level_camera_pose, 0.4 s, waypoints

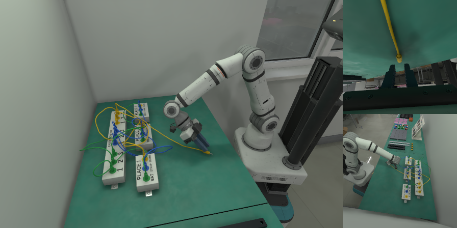R 141 586 562, 65 68 -33, 44 1 90, 20. Base. Camera 1424, -1 59 81, 100 1 0
R535646391565568467544501590020 B500500500

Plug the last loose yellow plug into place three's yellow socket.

R535652391566567467545500589020
